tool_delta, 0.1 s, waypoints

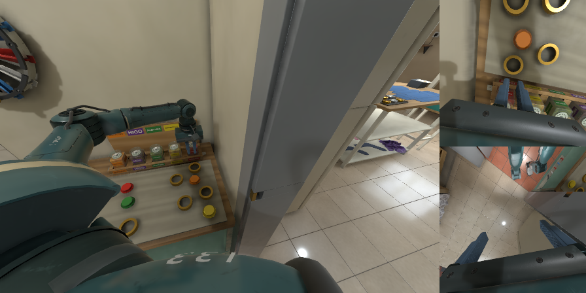R 354 102 86, 0 100 0, -88 0 48, 110. L -129 456 511, -1 100 0, -97 -1 -24, 16. Base. Head 29 40. Camera 1393, 0 64 76, 100 0 0

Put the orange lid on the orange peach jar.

R500500501 L577503554500502500500 B500500500 E496499
